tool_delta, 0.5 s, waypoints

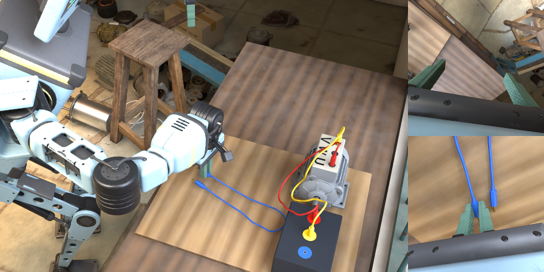R 1 1059 891, -1 100 0, -58 -1 -81, 11. L -44 751 1228, 0 100 0, -10 0 99, 110. Base. Camera 1096, 0 72 70, 100 0 0

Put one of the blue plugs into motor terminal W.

R537477421518540537489 L500500500 B500500500
